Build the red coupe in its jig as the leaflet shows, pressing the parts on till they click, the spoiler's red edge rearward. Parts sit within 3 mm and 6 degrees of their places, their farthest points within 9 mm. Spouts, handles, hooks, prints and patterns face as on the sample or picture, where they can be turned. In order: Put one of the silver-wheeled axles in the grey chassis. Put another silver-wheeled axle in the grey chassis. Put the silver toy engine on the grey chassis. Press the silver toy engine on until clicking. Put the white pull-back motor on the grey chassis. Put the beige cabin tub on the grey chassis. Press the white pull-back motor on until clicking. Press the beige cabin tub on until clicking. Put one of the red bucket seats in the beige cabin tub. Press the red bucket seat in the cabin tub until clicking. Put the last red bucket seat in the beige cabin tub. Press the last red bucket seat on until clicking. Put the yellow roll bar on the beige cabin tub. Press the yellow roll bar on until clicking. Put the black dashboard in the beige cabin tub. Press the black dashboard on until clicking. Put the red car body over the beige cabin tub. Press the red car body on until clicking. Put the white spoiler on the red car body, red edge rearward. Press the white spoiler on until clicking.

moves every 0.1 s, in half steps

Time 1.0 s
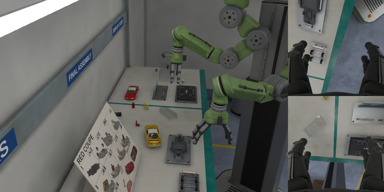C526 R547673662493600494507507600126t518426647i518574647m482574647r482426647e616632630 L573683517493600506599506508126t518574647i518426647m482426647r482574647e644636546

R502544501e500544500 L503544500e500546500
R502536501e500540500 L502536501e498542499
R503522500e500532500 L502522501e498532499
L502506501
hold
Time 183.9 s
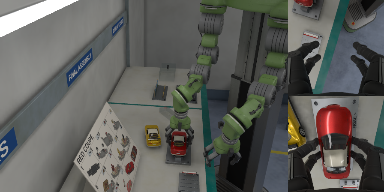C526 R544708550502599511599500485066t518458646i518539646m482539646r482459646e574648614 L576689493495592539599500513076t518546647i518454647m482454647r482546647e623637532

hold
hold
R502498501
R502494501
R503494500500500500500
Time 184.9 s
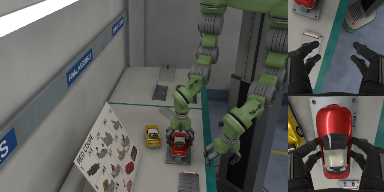C526 R544708550501599511599500485066t518458646i518539646m482539646r482459646e575648614 L577689493495592539599500512076t518546647i518454647m482454647r482546647e623637532

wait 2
R500500503t500512499i500480497m500480497r500522497
Rt500499500i500499500m500499500r500500501
R500500503500502500500i500501500m500501500r500499500
Rt500499500i500501500m500501500r500499500
Rt500499500i500502500m500501500r500499500
Rt500498500i500502500m500502500r500498500
Rt500493500i500509500m500509500r500493500
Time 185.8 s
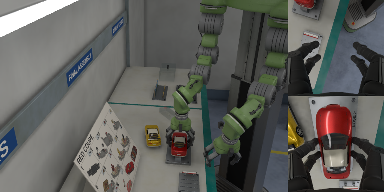C526 R544708550501599511599500484073t518454646i518543646m482543646r482456647e575648614 L576689493495592539599500513076t518546647i518454647m482454647r482546647e623637532

Ri500508500
Rt500497500m500506500r500495500
Ri500502500
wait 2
R499484502t500508500i500494500m500493500r500505499
R500468500t500513500i500488500m500488500r500511499
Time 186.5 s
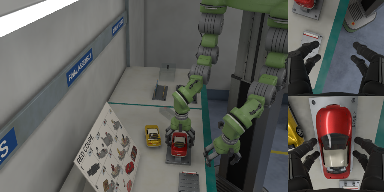C526 R544708550501599511599500484082t518451646i518549646m482549646r482451647e574647614 L577689493495592539599500513076t518546647i518454647m482454647r482546647e623637532

R502456501i500488500m500487500r500512500
R500456503503498500500t500507500i500488500m500487500r500513500
R498464499511498498500t500508500i500488500m500488500r500512500
R496474495520498497500t500511500i500488500m500488500r500512500
R498486496515500496500t500511500i500488500m500489500r500512500
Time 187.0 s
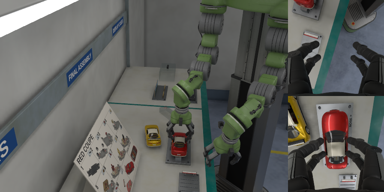C526 R544698549502598518599500485047t518468646i518531647m482530646r482469646e573640609 L577689493495592539599500513076t518546647i518454647m482454647r482546647e623637532

Rt500512500i500489500m500490500r500511500
Rt500505499i500492498m500492498r500508498
Rt500520493i500472489m500472489r500527489
Rt500503500i500498500m500499500r500502500
R500498503t500512496i500485494m500485495r500515495
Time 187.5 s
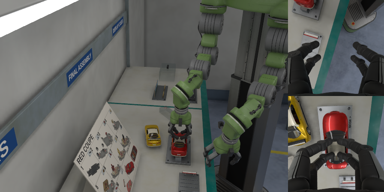C526 R544698549503598520599500485009t518485643i518510642m482510642r482489642e572639607 L577689493495592539599500513076t518546647i518454647m482454647r482546647e623637532

R500502503t500497503i500506504m500506504r500495504
R499506504500498500500t500494503i500509504m500509504r500492504
R501512506
R501516506t500495501i500508502m500511503r500490503
R503526507502500501500m500511503r500489503
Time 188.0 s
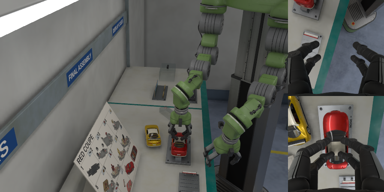C526 R544698549503598519599500486023t518480647i518519647m482512644r482488644e572640608 L577689493495592539599500512076t518546647i518454647m482454647r482546647e623637532

R501534506m500513504r500487504
R501536506m500514505r500486505
R502536504m500516506r500484506
R502526504m500517507r500482506
R502508504m500519507r500480507
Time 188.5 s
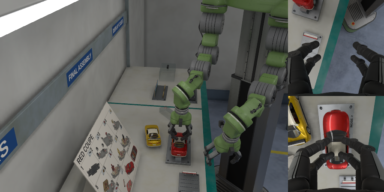C526 R543699549501598518599501486024t518480646i518520646m482512642r482488643e572641608 L577688494495592539599500512076t518546647i518454647m482454647r482546647e622637532

R502500504m500521508r500478507
R502500504m500522507r500485504
Rm500522506r500504499
Rm500521505r500510497
Rm500521505r500510498
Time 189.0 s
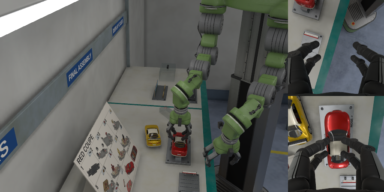C526 R543698549502598520599501485024t518480646i518520646m482520647r482474648e572639608 L576689493496592539599500513076t518546647i518454647m482454647r482546647e623637532

Rt500493500i500507500m500526503r500499499
Rm500524502
R502498504m500506499
R500476503m500489497
R502472504m500485497
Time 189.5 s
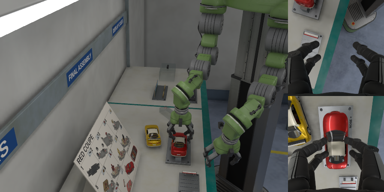C526 R544697549502598521599501486037t518473646i518526646m482539649r482473647e573638608 L576689492496592539599500513076t518546647i518454647m482454647r482546647e623637532

Ri500501500m500488498
hold
hold
hold
R493476510t500494500i500506500m500505500r500494500 L488504511497504500500
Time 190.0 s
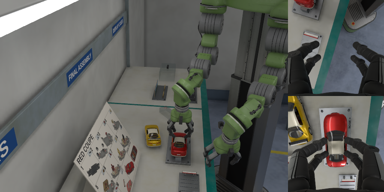C526 R544695549502598521599501486038t518473646i518527646m482527647r482473647e572637608 L577689493495592539599500513076t518546647i518454647m482454647r482546647e623637532

R485456521m500506500 L471510521492508501500e486508512
R464458548 L451516534487514501500
R443478575 L437520541482518502500
R431496588 L427526549482520502500
R427500590 L424528549480522501500
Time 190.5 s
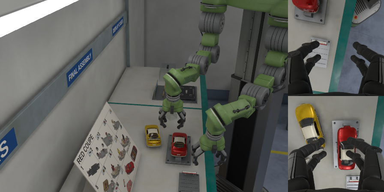C526 R533688562503598520599500485049t518467646i518533646m482533647r482468647e570635616 L564694500499596529600501500076t518546647i518454647m482454647r482546647e617642538

R427504590e483498545 L429536545482520502500
R428504589 L439542538484518501500
R434502583 L460542526490512500500
R444502573 L481536513494506501500
R459502554 L495522507
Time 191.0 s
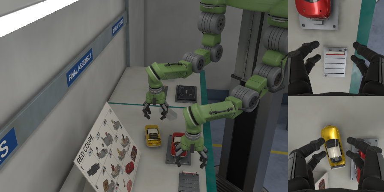C526 R515689583503598520599500485050t518467646i518533646m482533647r482467647e567637626 L550704508503598518599499486076t518546647i518454647m482454647r482546647e610648543

R474500533 L500508503
R488498516 L502500501499500502500
hold
hold
hold
hold
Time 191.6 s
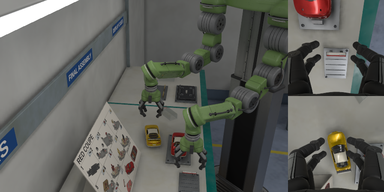C526 R512690588503598521599500486050t518467646i518533646m482533647r482467647e566637628 L550705508502599517599500486076t518546647i518454647m482454647r482546647e610648544

hold
R503500500
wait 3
L503512500
L504528498
L504534498500502500500
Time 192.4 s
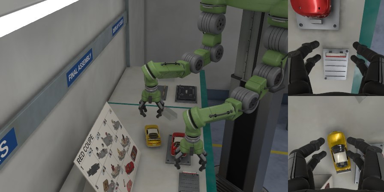C526 R512690588502598521599501486050t518467646i518533646m482533647r482467647e566637628 L550707508502598517599500486076t518546647i518454647m482454647r482546647e611649543

L503528500
L503516500
hold
hold
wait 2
Lt500497500i500503500m500502500r500498500
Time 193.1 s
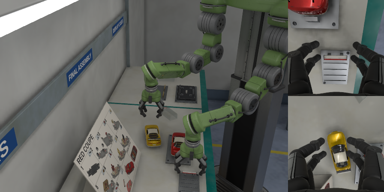C526 R512690588502598521599501486050t518467646i518533646m482533647r482467647e566637628 L551712507502599517599500485076t518546647i518454647m482454647r482546647e611651543

Lt500492500i500508500m500508500r500492500
Lt500499500i500501500m500501500r500499500
Lt500496499i500506499m500506499r500493499
Lt500498500i500502500m500502500r500498500
Lt500495500i500505500m500505500r500495500
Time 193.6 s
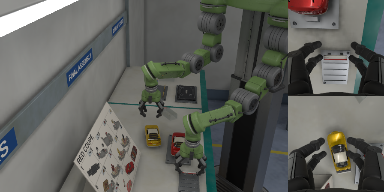C526 R512690587502598521599501486050t518467646i518533646m482533647r482467647e566637628 L551712507502599517599500485064t518540646i518460646m482460647r482540646e611651543

Lt500495500i500505500m500505500r500495500
Lt500497500
Lt500496499i500507499m500507499r500493499
Lt500496499i500506499m500507499r500493499
Lt500496500i500505500m500507499r500493499
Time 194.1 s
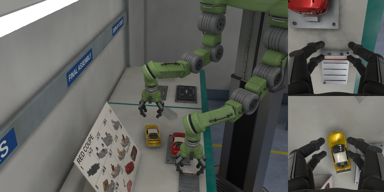C526 R512690587503598521599501486050t518467646i518533646m482533647r482467647e566637628 L551712507502599517599500485050t518534646i518468646m482464646r482536646e611651543

Lt500501501i500497501m500502500r500499500
L500494503r500498500
L500474503
L499450504m500503500
L496424517r500497500
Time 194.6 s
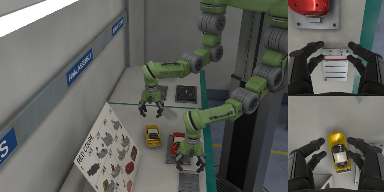C526 R512690587503598521599501486050t518467646i518533646m482533647r482467647e566637628 L550707507502599517599500485054t518535647i518465647m482463647r482537647e611649544

L492412536m500504500
L482422563r500496500
L474448589m500504500
L469482603
R502498501 L469506600501498498500m500505500r500495500
